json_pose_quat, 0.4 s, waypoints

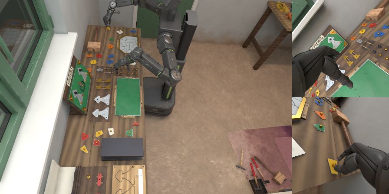R 622 -293 40, 0 1 -100, 50 87 0, 9, tips 12 24 105, 13 54 105, 5 37 62, -8 34 55, -18 33 50. L 355 433 224, 0 0 -100, -100 0 0, 81, tips 13 10 103, 18 -89 104, 3 -90 105, -11 -90 102, -24 -88 86. Base. Camera 205 1384 1251, -4 -58 -81, -99 -10 11
{"right": {"position": [0.622, -0.293, 0.040], "rotation": [0.003, -0.258, -0.966, -0.002], "gripper": 0.009, "thumb": [0.012, 0.024, 0.105], "index": [0.013, 0.054, 0.105], "middle": [0.005, 0.037, 0.062], "ring": [-0.008, 0.034, 0.055], "little": [-0.018, 0.033, 0.050]}, "left": {"position": [0.355, 0.433, 0.224], "rotation": [0.001, 0.707, -0.708, 0.000], "gripper": 0.081, "thumb": [0.013, 0.010, 0.103], "index": [0.018, -0.089, 0.104], "middle": [0.003, -0.090, 0.105], "ring": [-0.011, -0.090, 0.102], "little": [-0.024, -0.088, 0.086]}, "base": [0.000, 0.000, 0.000]}

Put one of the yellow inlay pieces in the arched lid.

{"right": {"position": [0.623, -0.296, 0.020], "rotation": [0.001, -0.259, -0.966, 0.000], "thumb": [0.013, 0.023, 0.104], "index": [0.013, 0.055, 0.105], "ring": [-0.009, 0.033, 0.055]}, "left": {"position": [0.355, 0.434, 0.223], "rotation": [0.000, 0.707, -0.708, 0.000]}}
